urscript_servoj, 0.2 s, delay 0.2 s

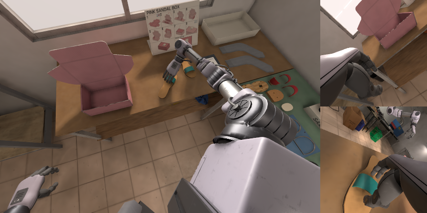R joints 16 48 64 89 -97 -117, 411 -518 858, 19 12 -97, -12 99 10, 55, tips 15 13 124, 24 82 125, 5 84 125, -14 84 122, -35 81 110. L joints 12 29 120 50 -84 -20, 509 297 1015, 14 -4 -99, -75 65 -14, 36, tips 15 -21 124, 23 -73 125, 5 -73 125, -13 -73 122, -34 -73 110. Torso joints 503. Base. Camera 191 -47 1590, 20 -30 -93, -83 -56 0
servoj([0.2759, 0.8443, 1.1230, 1.5573, -1.6941, -2.0475]) # right
rq_move(108) # right
set_thumb([0.015, 0.013, 0.124]) # right
set_index([0.024, 0.082, 0.125]) # right
set_middle([0.005, 0.084, 0.125]) # right
set_ring([-0.014, 0.084, 0.122]) # right
set_little([-0.035, 0.081, 0.110]) # right
servoj([0.2094, 0.5080, 2.0929, 0.8726, -1.4677, -0.3499]) # left
rq_move(159) # left
set_thumb([0.015, -0.021, 0.124]) # left
set_index([0.023, -0.073, 0.125]) # left
set_middle([0.005, -0.073, 0.125]) # left
set_ring([-0.013, -0.073, 0.122]) # left
set_little([-0.034, -0.073, 0.110]) # left
set_torso([0.503])
set_base([0.000, 0.000, 0.0000])

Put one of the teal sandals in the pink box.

servoj([0.2786, 0.8275, 1.1072, 1.5282, -1.6869, -2.0622]) # right
rq_move(143) # right
set_thumb([0.015, 0.018, 0.124]) # right
set_index([0.023, 0.074, 0.125]) # right
set_middle([0.005, 0.075, 0.125]) # right
set_ring([-0.014, 0.076, 0.122]) # right
set_little([-0.034, 0.075, 0.110]) # right
servoj([0.2094, 0.5089, 2.0927, 0.8736, -1.4667, -0.3495]) # left
set_thumb([0.015, -0.022, 0.124]) # left
set_index([0.023, -0.072, 0.125]) # left
set_middle([0.005, -0.072, 0.125]) # left
set_ring([-0.013, -0.072, 0.122]) # left
set_little([-0.033, -0.073, 0.110]) # left
